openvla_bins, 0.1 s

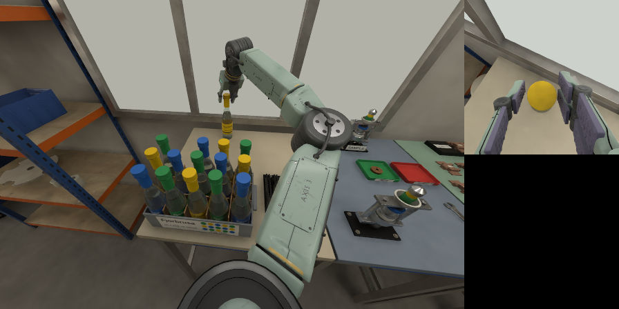R -28 -263 719, -20 25 95, 94 -24 26, 46. Base. Head 6 42. Camera 506, 0 -74 -67

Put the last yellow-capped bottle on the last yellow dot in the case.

128 128 128 128 128 128 12 128 128 128 128 128
